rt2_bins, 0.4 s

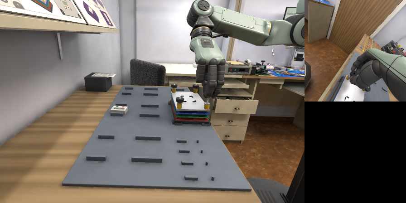R 474 169 122, -2 1 -100, -18 98 2, 16, tips 19 39 148, 31 75 150, 8 73 149, -13 51 67. Base. Camera 569 716 281, 14 -92 -36, -99 -16 3

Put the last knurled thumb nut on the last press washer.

0 128 128 121 128 128 128 251 128 128 128 128 128 128 128 128 128 128 128 128 128 128 128
